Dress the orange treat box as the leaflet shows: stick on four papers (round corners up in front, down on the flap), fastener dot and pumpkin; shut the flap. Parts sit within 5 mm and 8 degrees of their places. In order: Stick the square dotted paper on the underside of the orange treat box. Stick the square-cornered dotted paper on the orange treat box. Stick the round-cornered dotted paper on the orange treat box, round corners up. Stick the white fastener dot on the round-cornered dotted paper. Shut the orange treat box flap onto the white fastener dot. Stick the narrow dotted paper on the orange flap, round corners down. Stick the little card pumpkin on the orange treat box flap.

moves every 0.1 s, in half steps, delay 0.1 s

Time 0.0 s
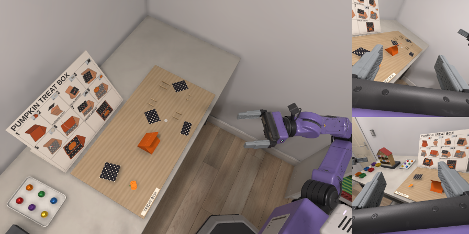C561 R568679335401507491491505599094e693719354 L488697251507507599595468495094e530739143

hold
R500498500 L500496500
R500490500e500490500 L500490500e500490500
R500478500e500476500 L500478500e500478500
R500464500e500464500 L500466500e502464499
R500454500e500456500 L502454499e500456500
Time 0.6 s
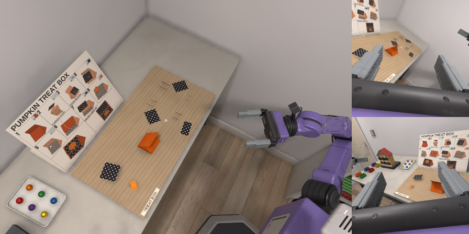C561 R568677335401507491491505599094e693717354 L488695251507507599594468495094e530737143

R500446500e496450502 L500444500e496450502
R500442500e496448502 L500442500e495448503
R500446500e498452501 L500448500e496452502
R502458499e500458500 L500458500e500460500
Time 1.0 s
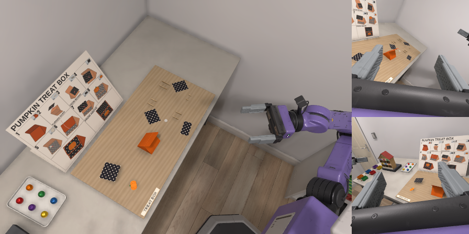C561 R568668335401507491491505599094e693708354 L488685251507507599595468495094e530728143

R502460499e502458499 L500460500e502458499
R500454500e500454500 L500452500e500452500
R500454500e500454500 L500456500e502454499
R500454500e500454500 L500454500e500454500
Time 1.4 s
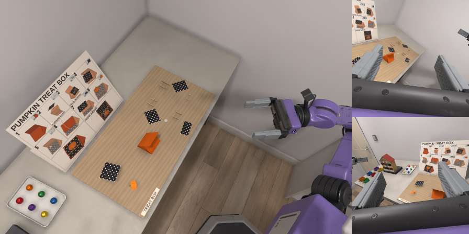C561 R568659335401507491491505599094e693699354 L488677251507507599595468495094e530720143

R500454500e500452500 L500454500e500454500
R500450500e500450500 L500450500e500450500
R500450500e500450500 L502450499e500450500
R500450500e500452500 L502450499e500452500
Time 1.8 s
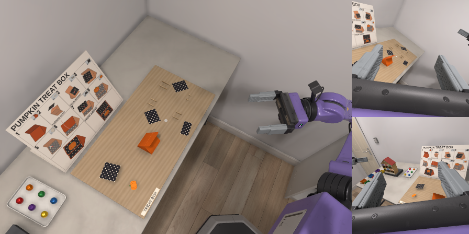C561 R568650335401507491491505599094e693690354 L488668251507507599594468495094e530711143

R500454500e500456500 L500456500e500456500
R500460500e502458499 L500460500e500458500
R500458500e500458500 L500458500e500456500
R500456500e500458500 L500456500e500458500
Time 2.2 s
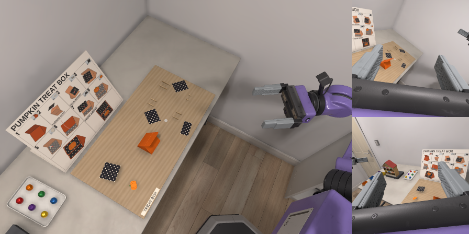C561 R568641335401507491491505599094e693682354 L488659251508507599594468495094e530702143

R500458500e500460500 L500458500e500458500
R500464500e502462499 L500462500e500462500
R500462500e502462499 L500462500e500462500
R500462500e500464500 L501462502e500464500
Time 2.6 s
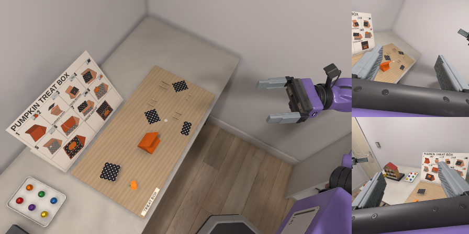C561 R568633335401507491491505599094e693674354 L488651251507507599594468495094e530694143

R502466499e500466500 L501466502e502466499
R500476500e505470497 L500476500e505468497
Re505480497 Le505480497
hold
